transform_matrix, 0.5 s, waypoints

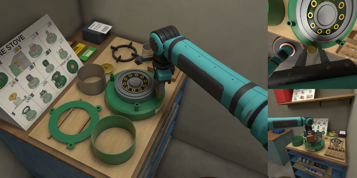R 388 -371 137, 0 1 -100, 33 -94 -1, 38. Camera 366 248 827, 13 -64 -75, -98 -20 0
matrix: 0.944 0.330 -0.004 0.388 0.330 -0.944 0.006 -0.371 -0.001 -0.007 -1.000 0.137; gripper: 0.038

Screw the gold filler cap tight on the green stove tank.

matrix: 0.576 0.818 -0.007 0.388 0.818 -0.576 0.002 -0.371 -0.002 -0.007 -1.000 0.129
